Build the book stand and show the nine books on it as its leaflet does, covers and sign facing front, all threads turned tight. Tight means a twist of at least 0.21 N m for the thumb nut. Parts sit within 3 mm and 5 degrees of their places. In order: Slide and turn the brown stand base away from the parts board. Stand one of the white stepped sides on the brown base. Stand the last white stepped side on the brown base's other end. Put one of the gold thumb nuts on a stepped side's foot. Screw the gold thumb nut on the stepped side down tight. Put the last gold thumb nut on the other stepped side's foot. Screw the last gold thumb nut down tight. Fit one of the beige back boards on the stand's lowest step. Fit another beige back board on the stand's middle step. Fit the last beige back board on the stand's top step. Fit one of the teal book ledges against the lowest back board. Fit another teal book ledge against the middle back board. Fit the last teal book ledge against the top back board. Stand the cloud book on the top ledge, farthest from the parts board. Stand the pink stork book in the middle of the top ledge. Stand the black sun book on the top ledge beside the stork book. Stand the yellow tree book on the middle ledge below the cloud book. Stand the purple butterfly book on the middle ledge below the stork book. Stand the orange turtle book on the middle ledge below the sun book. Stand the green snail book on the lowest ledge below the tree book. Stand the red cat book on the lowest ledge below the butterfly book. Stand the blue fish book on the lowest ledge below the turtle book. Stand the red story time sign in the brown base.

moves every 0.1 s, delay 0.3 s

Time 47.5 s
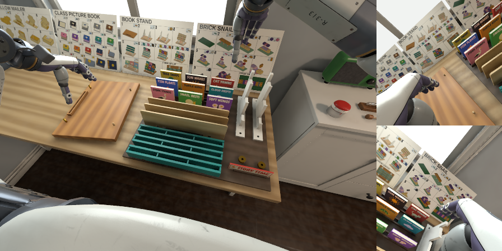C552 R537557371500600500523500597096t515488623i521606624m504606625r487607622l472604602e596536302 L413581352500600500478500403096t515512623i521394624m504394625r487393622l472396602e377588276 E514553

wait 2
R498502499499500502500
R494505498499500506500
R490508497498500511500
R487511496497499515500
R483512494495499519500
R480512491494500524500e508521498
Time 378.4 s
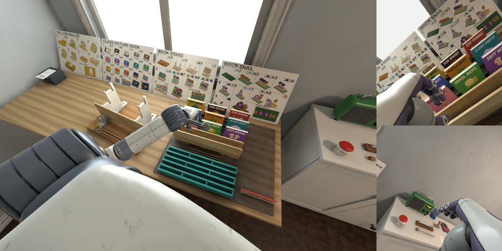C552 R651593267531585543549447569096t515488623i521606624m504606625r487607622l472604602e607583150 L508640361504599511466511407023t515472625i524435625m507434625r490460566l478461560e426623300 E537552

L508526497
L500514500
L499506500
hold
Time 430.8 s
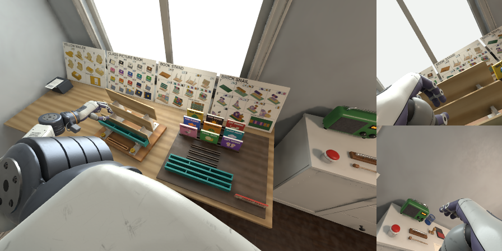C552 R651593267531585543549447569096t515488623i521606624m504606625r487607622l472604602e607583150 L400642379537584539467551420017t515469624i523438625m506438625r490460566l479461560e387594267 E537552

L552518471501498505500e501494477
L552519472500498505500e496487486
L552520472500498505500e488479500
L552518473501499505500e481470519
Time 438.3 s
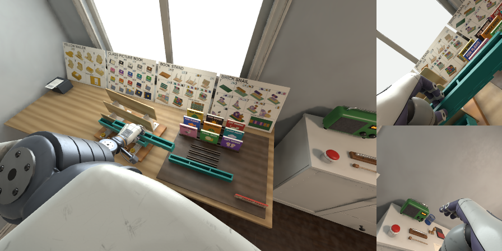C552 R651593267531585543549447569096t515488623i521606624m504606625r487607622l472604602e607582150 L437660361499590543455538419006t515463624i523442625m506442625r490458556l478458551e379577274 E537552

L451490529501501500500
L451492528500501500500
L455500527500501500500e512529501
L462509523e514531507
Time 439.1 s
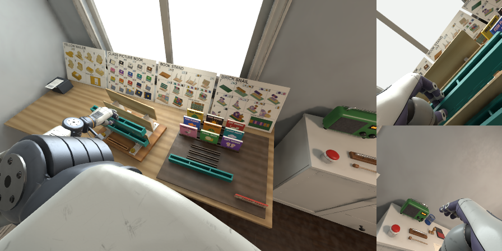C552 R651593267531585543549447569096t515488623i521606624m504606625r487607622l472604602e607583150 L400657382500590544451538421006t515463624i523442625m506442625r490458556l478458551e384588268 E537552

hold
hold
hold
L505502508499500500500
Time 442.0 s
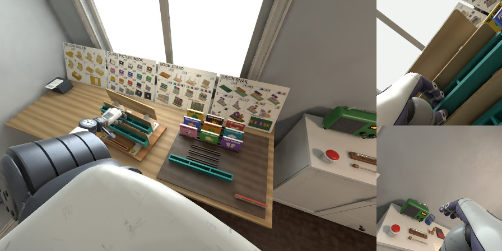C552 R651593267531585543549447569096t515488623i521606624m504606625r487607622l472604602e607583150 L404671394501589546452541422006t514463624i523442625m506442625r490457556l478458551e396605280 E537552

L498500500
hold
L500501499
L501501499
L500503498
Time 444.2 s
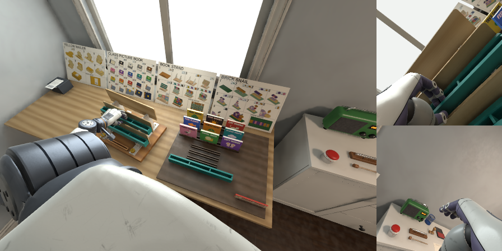C552 R651593267531585543549447569096t515488623i521606624m504606625r487607622l472604602e607583150 L404671393501588547452541423013t514466624i524438625m506438625r490457556l478458551e396606279 E537552

L499496500
L499490500
L500480499i500502499e483481499
L502472498t500501500i500500499m500499500
L510465494499500499500t500502500i501498500r500502504l500501502
L521461489498500498500l500502505
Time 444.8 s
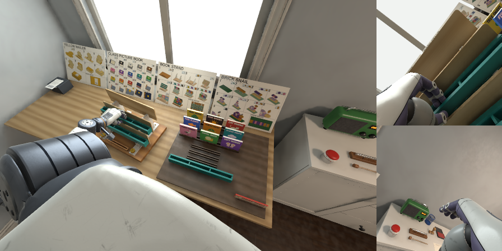C552 R651593267531585543549447569096t515488623i521606624m504606625r487607622l472604602e607583150 L404670393501589547452541422013t514466624i523438626m506439625r490457556l478458551e395605279 E537552

L535469481498499497500t501502500r500502507l500501504
L545484475497499496500r500500504
L549499472497498495500r500500502l500500502e489467511
L550507472497499495500r500500502e496482513
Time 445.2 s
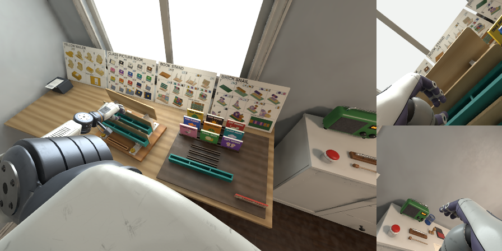C552 R651592267531585543549447569096t515488623i521606624m504606625r487607622l472604602e607582150 L408656391502589545453541422015t514468624i523438625m506438625r490459559l478460553e385590278 E537552

L549512471497498495500e500493512
L549512472497499495500r500500502l501500502e502499514
L549512472497499495500r500500502e504505514
L549512472497499495500e506512512
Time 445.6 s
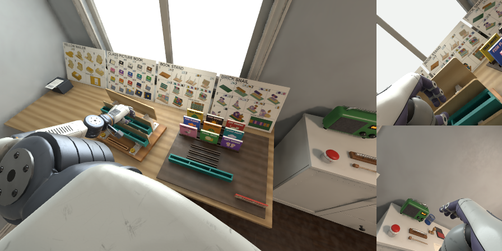C552 R651593267531585543549447569096t515488623i521606624m504606625r487607622l472604602e607583150 L427654381506590542457541419016t515469624i524438625m506438625r490459563l478460557e379575281 E537552

L549512472497498495500l500501501e509518510
L549512472497498495500e511525506
L549512472498499495500
L549513471498499495500
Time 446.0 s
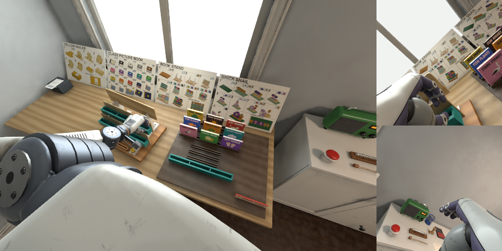C552 R651593267531585543549447569096t515488623i521606624m504606625r487607622l472604602e607582150 L447659370511591539461540417016t515469624i524438625m506438625r490459566l479460559e381577287 E537552

L549512471498499495500
L549512471497499494500e522541487
L549512472497499494500e526542482
L550513471497498494500
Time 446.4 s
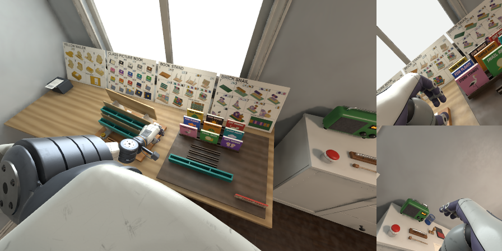C552 R651593267531585543549447569096t515488623i521606624m504606625r487607622l472604602e607582150 L467664358517591537466540415016t515469624i524438625m506438625r490459566l478461559e386588288 E537552

L548512472498498495500
L549513471498499495500
L548517472498499495500
L546522473498499495500e539533474
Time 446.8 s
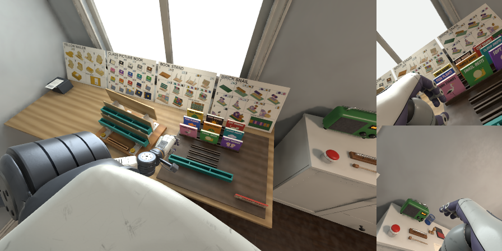C552 R651593267531585543549447569096t515488623i521606624m504606625r487607622l472604602e607583150 L487669347523591534471540413016t515469624i524438625m506438625r490459566l478461559e396605281 E537552

L538531477498499495500
L529537482499499496500
L516536490
L507528496
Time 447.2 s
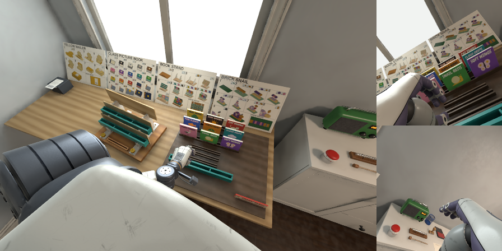C552 R651593267531585543549447569096t515488623i521606624m504606625r487607622l472604602e607583150 L506675336528590532476539411016t515469624i524438625m506438625r490459566l478461559e410619273 E537552

L501517500
hold
hold
hold
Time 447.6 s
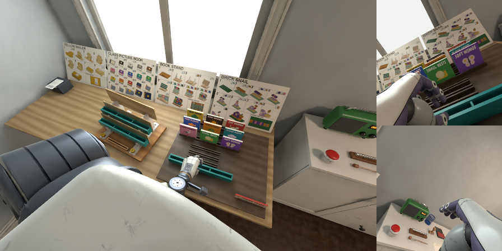C552 R651593267531585543549447569096t515488623i521606624m504606625r487607622l472604602e607583150 L515689332531590532478540411016t515469624i524438625m506438625r490459566l478461559e421626267 E537552

L500507500
L500514501
L501518501
L500517501t500497500i500504500m500504500
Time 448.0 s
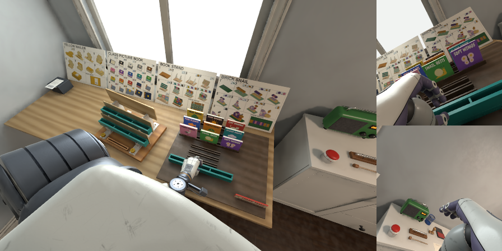C552 R651593267531585543549447569096t515488623i521606624m504606625r487607622l472604602e607583150 L515690332531589532478540411016t515469624i524438625m506438625r490459566l478461559e422626267 E537552

L500515500
L500512500i500505500m500504500
L500508499499500500500t500497501i500505500m500499500
Li500501500
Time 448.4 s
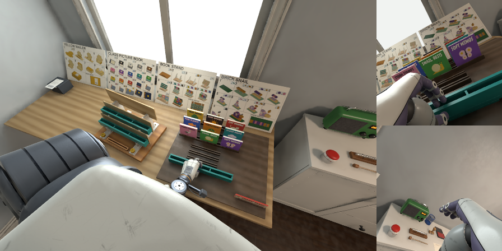C552 R651593267531585543549447569096t515488623i521606624m504606625r487607622l472604602e607583150 L515697332531590532478540411013t515468624i524440625m506439625r490459566l478461559e424628267 E537552

Lt500496500m500499500
Lt500495500i499501499
Lt500495500m500499501
Lt500496499i499506499m500501500
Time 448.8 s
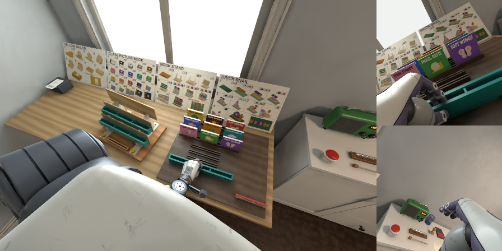C552 R651593267531585543549447569096t515488623i521606624m504606625r487607622l472604602e607583150 L515699332532589532478540411010t515464625i525439626m506439625r490459566l478461559e426628268 E537552

Lt501489495i498510497m500505498r500500498l501499498
Lt502482492i498514495m500509496r500500497
Lt502481492i498514495m500510496l501499497
Lm499509497r500500497
Li497513495m499508497r500500497l500500498
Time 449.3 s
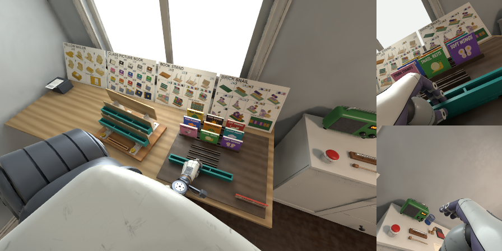C552 R651593267531585543549447569096t515488623i521606624m504606625r487607622l472604602e607583150 L515699332531589532478540411007t515461624i524440626m506439624r490459565l479461558e426628268 E537552

Lr500500497l500500498
Lr500500497l500500498
Le498499507
Lr500499497l500499498e495498519
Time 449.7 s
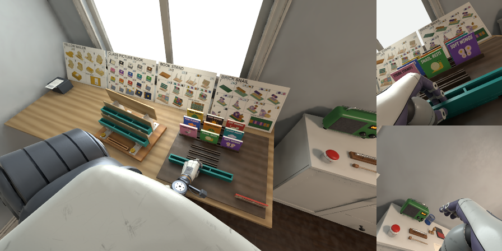C552 R651593267531585543549447569096t515488623i521606624m504606625r487607622l472604602e607583150 L515699332531589532478540411006t515461624i524440626m506439624r490459561l479460555e426628268 E537552

Le493497529
Le494496534
Lr499499499l500499498e496495534
Le498494534
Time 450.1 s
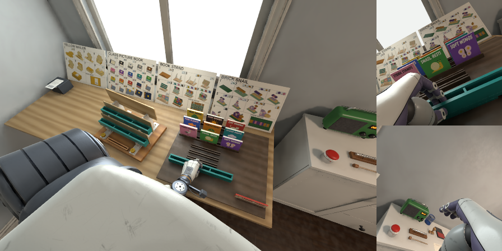C552 R651593267531585543549447569096t515488623i521606624m504606625r487607622l472604602e607583150 L515699332531589532478540411006t515461624i524440626m506439624r490459558l479459553e425628271 E537552

L499498499e497493528
L499488499e493493517
L499472500
L500457501
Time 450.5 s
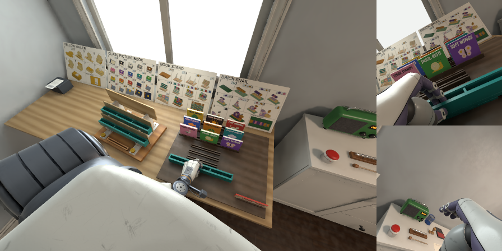C552 R651593267531585543549447569096t515488623i521606624m504606625r487607622l472604602e607583150 L515699332531589532478540411006t515461624i524440626m506439624r490458557l478458551e423626283 E537552

L496447503
L492444505
L485445511
L478451516500501500500
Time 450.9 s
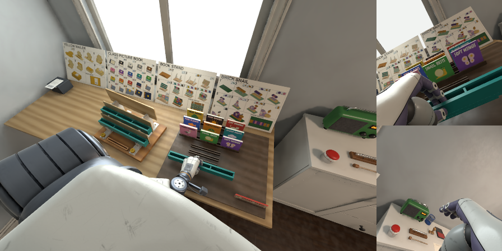C552 R651593267531585543549447569096t515488623i521606624m504606625r487607622l472604602e607583150 L515687332531590531478539410006t515461624i524441626m506440624r490458556l478458551e418623288 E537552

L470456521
L465462524501502500500
L461468526m500509496r500499499
L458473529
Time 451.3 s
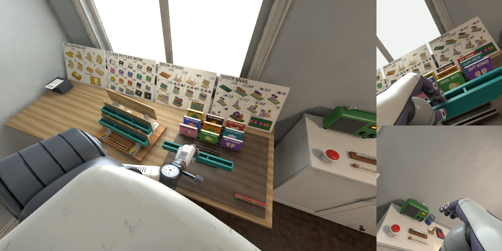C552 R651593267531585543549447569096t515488623i521606624m504606625r487607622l472604602e607583150 L508666337531590531477539411006t515461624i524441626m506440624r490458556l478458551e408613294 E537552

L456478529500501499500
L454482531500502500500
L454485531500502500500
L454487531500502500500
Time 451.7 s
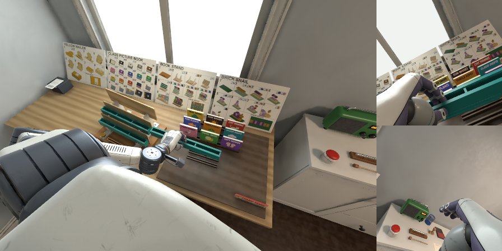C552 R651593267531585543549447569096t515488623i521606624m504606625r487607622l472604602e607583150 L492654347532590531476539411006t515461624i524441626m507439624r490457556l478458551e394593305 E537552

L453487532
L453487533500501500500e526428534
L454487532500501500500e524442522
L452486533501501500500e520455513
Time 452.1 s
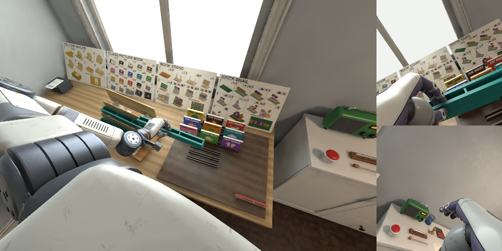C552 R651593267531585543549447569096t515488623i521606624m504606625r487607622l472604602e608583150 L473648359533589530473539412006t515461624i524441626m507439624r490457556l478458550e391561319 E537552

L451487531500501501500e518464509
L451488532500501500500e513473505
L452488532500501500500e510480503
L453488531500502500500e508486502
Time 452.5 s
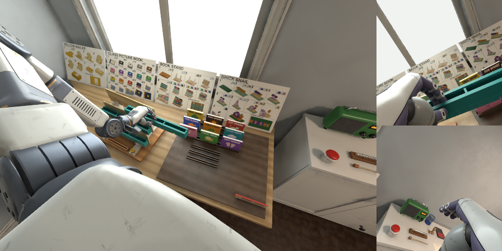C552 R651593267531585543549447569096t515488623i521606624m504606625r487607622l472604602e607583150 L454643371534589529471539413006t515461624i524441626m507439624r490457556l478458550e400536329 E537552

L452487532e505492501
L453488531501501500500e502498501
L452492532501501500500e498507501
L452500532e493518500
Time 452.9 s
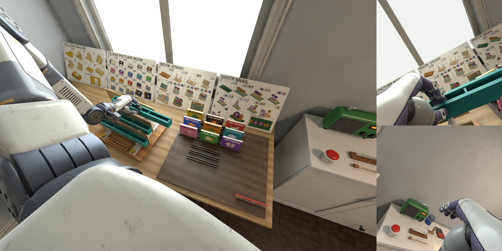C552 R651593267531585543549447569096t515488623i521606624m504606625r487607622l472604602e607582150 L435638384535590528469539413006t515461624i524441626m507439624r490457556l478458550e404528331 E537552

L458512528500501500500e486530496
L467526522500501500500e479543490
L478532514e477547486
L488529507
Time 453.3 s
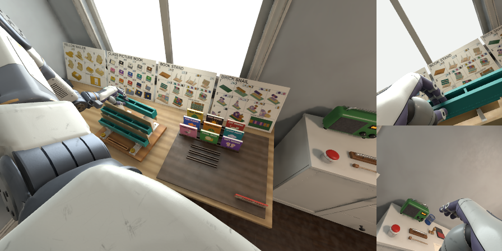C552 R651593267531585543549447569096t515488623i521606624m504606625r487607622l472604602e607582150 L416636396535589528467539414006t515461624i524441626m507439624r490457556l478458550e404530332 E537552

L496518502t503481492i498511496m499510496
L500508500
L501501500
hold
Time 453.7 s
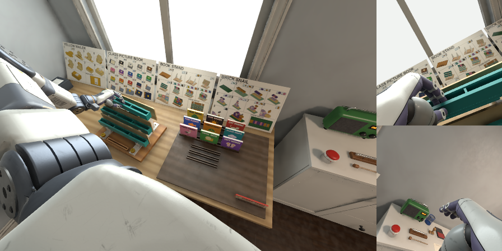C552 R651593267531585543549447569096t515488623i521606624m504606625r487607622l472604602e608582149 L408648401536590527466539414006t515461624i524441626m507439624r490457556l478458550e396547326 E537552

hold
L500500500
L500501501501500501500
L501502503
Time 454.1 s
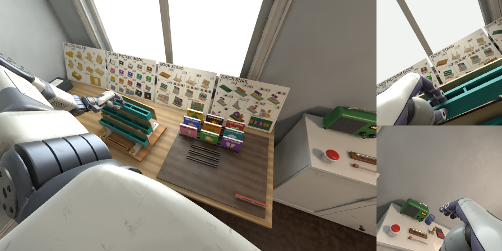C552 R651593267531585543549447569096t515488623i521606624m504606625r487607622l472604602e607582150 L408649401535590527467539414006t515461624i524441626m506440625r490457556l478458550e394550325 E537552

L503503504502499501500
L503503504
L503503504502499500500
L502503504
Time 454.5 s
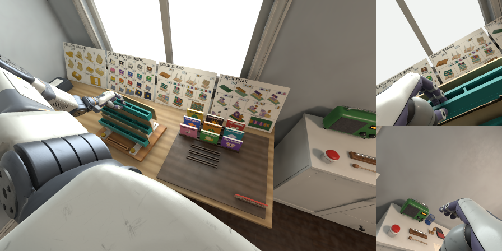C552 R651593267531585543549447569096t515488623i521606624m504606625r487607622l472604602e607582150 L408650402534590528466540415006t515461624i524441626m506440625r490457556l478458550e394551324 E537552

L502504503502499501500
L502503504
L502503503
L502503503501499501500
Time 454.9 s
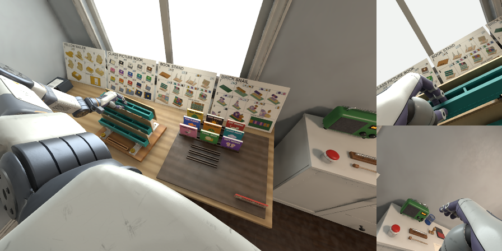C552 R651593267531585543549447569096t515488623i521606624m504606625r487607622l472604602e607582150 L409651404534589530467541415006t515461624i524441626m506440625r490457556l478458550e392555322 E537552

L502504503502499501500
L502504502
L501505501
L500505500
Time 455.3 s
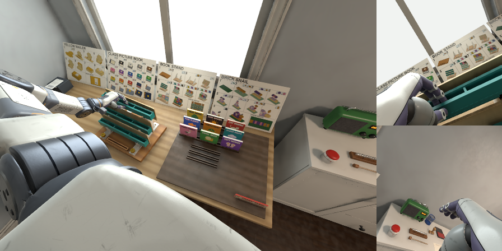C552 R651593267531585543549447569096t515488623i521606624m504606625r487607622l472604602e607582150 L410653405532589532468542415006t515461624i524441626m506440625r490457556l478458550e391558321 E537552

L500504500
L501503499
hold
L500500499
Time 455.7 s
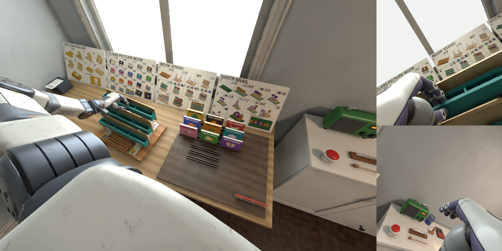C552 R651593267531585543549447569096t515488623i521606624m504606625r487607622l472604602e607582150 L410655406532589533468543416006t515461624i524441626m506440625r490457556l478458550e391561319 E537552

L498500500
hold
L498500500
L500500500
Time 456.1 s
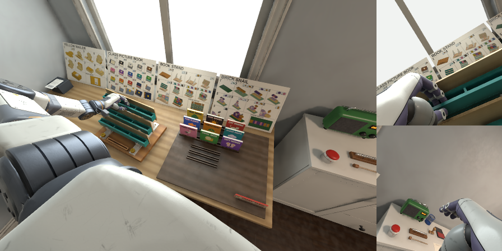C552 R651593267531585543549447569096t515488623i521606624m504606625r487607622l472604602e607582150 L410656405532589533468543416006t515461624i524441626m506440625r490457556l478458550e390563318 E537552

L500501499
L500502499
L500503499
L500502499
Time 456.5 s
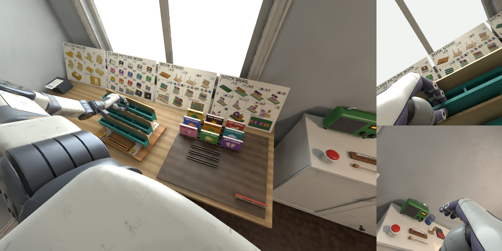C552 R651593267531585543549447569096t515488623i521606624m504606625r487607622l472604602e607582150 L410656405532589533468543416006t515462624i525441626m506440625r490457556l478458550e390563318 E537552

hold
hold
L500500499t502484494i498509497m499509496
L500499499t501493498i499504499m500504498
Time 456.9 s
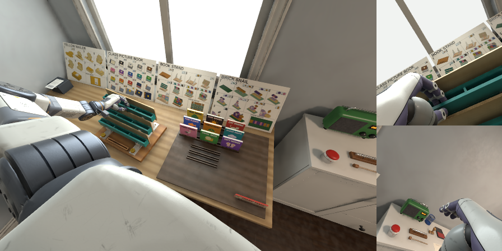C552 R651593267531585543549447569096t515488623i521606624m504606625r487607622l472604602e607582150 L410657405532589533468543416006t515461624i525441626m506440625r490457556l478458550e390564318 E537552

L499498499t500501500i500499500m500499500
L499497499t500503500i500497500m500497500
Lt500503500m500497500
L500498499
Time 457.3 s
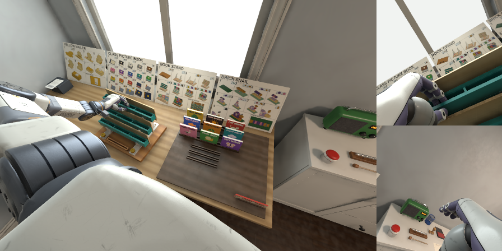C552 R651593267531585543549447569096t515488623i521606624m504606625r487607622l472604602e607582150 L410657405532589533468543416007t515462624i524440626m506439625r490457556l478458550e390564318 E537552

hold
L500500500
hold
hold
